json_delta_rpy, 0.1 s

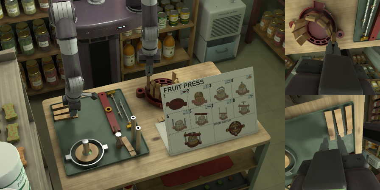R 437 -250 944, -30 -10 -95, -95 6 29, 31. L 392 128 1028, -1 0 -100, -29 -96 0, 7. Base. Camera 1648 -334 2173, -68 23 -69, 32 95 1

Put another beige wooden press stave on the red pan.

{"right": {"position": {"x": 0.4, "y": -2.5, "z": -1.0}, "rotation": {"roll": -0.6, "pitch": 0.1, "yaw": -0.2}}, "left": {"position": {"x": 0.6, "y": 1.5, "z": -1.0}, "grip": 0.00}}
